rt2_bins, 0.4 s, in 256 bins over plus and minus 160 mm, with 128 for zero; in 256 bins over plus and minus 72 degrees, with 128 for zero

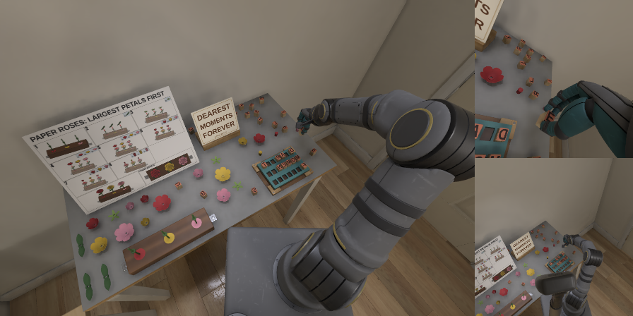R 531 -67 127, -3 2 -100, 100 6 -3, 15, tips 12 25 104, 21 52 106, 6 53 105. Base. Head 1 57. Camera 9 160 737, 54 1 -84, 1 -100 0

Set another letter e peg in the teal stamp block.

0 121 129 136 130 126 85 254 128 128 128 128 128 128 128 128 128 128 128 128 128 128
